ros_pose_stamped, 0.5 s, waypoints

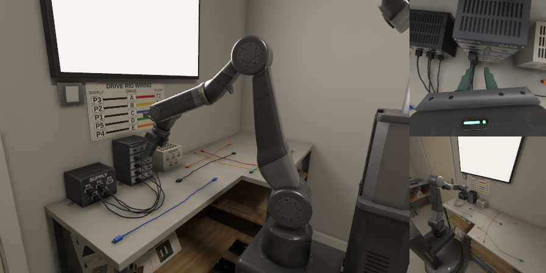R 632 55 145, 49 12 -87, 23 -97 0, 29. Base. Camera -85 652 459, 56 -79 -25, -81 -59 2
pose: {position: {x: 0.6323, y: 0.0551, z: 0.1447}, orientation: {x: -0.960, y: -0.110, z: -0.257, w: 0.032}}
gripper: {position: 0.0288}
base: {forward: 0.0000, left: 0.0000, turn_left: 0.000}

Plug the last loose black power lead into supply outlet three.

pose: {position: {x: 0.5792, y: -0.0013, z: 0.1105}, orientation: {x: -0.893, y: -0.368, z: -0.240, w: 0.098}}
base: {forward: 0.0002, left: 0.0000, turn_left: 0.000}
